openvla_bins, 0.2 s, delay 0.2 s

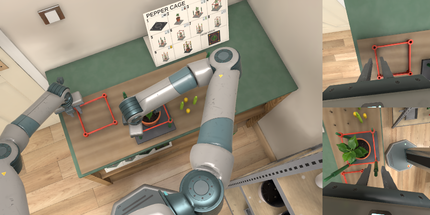R -97 85 1244, 0 30 95, 13 94 -30, 38. L -401 23 1417, 0 30 95, 92 -38 12, 30. Base. Camera 1428, 0 -30 -95

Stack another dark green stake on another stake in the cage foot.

141 113 106 128 128 128 77 128 128 128 128 128 128 59 128 128 128
